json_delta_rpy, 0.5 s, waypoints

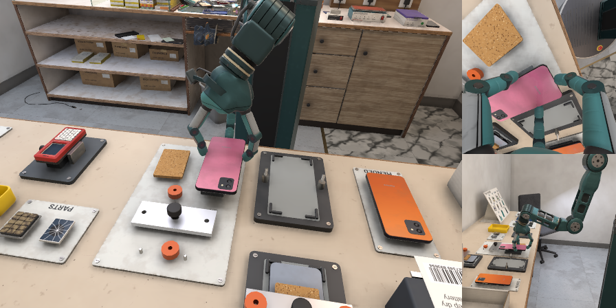R 433 72 856, 0 0 -100, -72 69 0, 74, tips 0 -48 152, 33 19 151, -43 25 153. Base. Camera 891 276 1208, -74 -31 -60, -41 91 3

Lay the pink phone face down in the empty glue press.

{"arm": {"position": {"x": -29.0, "y": 91.8, "z": 10.7}, "rotation": {"roll": 0.1, "pitch": 0.0, "yaw": 0.0}, "grip": 0.40, "thumb": {"thumb_x": 0.0, "thumb_y": 16.6, "thumb_z": -3.1}, "index": {"index_x": -8.3, "index_y": -5.6, "index_z": -2.1}, "middle": {"middle_x": 20.0, "middle_y": -13.0, "middle_z": -4.0}}, "base": {"forward": -0.2, "left": 0.0, "turn_left": 0.0}}
